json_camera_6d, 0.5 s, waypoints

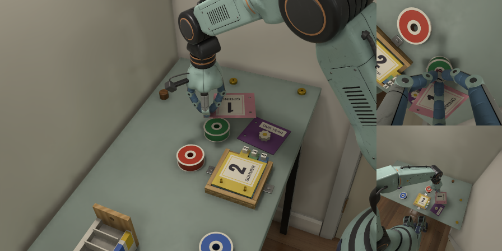R 48 -41 1053, 9 71 70, 6 -70 71, 10, tips 0 -11 146, 12 7 146, -12 6 146. Base. Camera 816, -8 -71 -70
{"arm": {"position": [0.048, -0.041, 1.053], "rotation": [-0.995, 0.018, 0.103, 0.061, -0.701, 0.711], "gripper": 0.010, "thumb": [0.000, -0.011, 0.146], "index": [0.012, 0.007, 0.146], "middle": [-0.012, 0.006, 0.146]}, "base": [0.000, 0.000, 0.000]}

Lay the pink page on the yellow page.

{"arm": {"position": [0.072, -0.024, 1.033], "rotation": [-0.739, -0.414, 0.532, 0.668, -0.555, 0.496], "gripper": 0.000, "thumb": [0.000, -0.001, 0.140], "index": [-0.003, -0.001, 0.137], "middle": [0.002, -0.001, 0.138]}, "base": [0.000, 0.000, 0.000]}
